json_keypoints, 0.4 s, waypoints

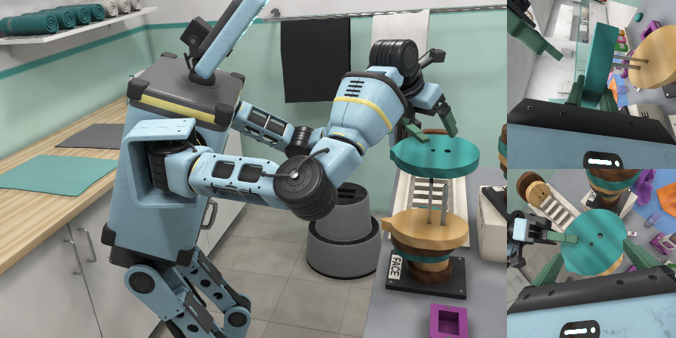R 613 -182 377, 44 37 -82, 64 -77 0, 110. L 623 -112 298, 33 -94 -12, 3 14 -99, 27. Base. Camera 341 -1202 765, -11 90 -42, 99 7 -10
{"right": {"points": [560.1, -226.1, 475.5, 571.2, -132.0, 377.3, 654.1, -232.1, 376.7]}, "left": {"points": [583.2, 0.6, 311.6, 623.3, -108.7, 274.4, 621.8, -115.0, 320.6]}, "base": [0.0, 0.0, 0.000]}

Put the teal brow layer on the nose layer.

{"right": {"points": [560.0, -226.3, 475.9, 571.1, -132.1, 377.7, 654.0, -232.3, 377.1]}, "left": {"points": [569.9, -45.2, 286.1, 609.3, -158.5, 275.8, 609.2, -158.5, 296.2]}}
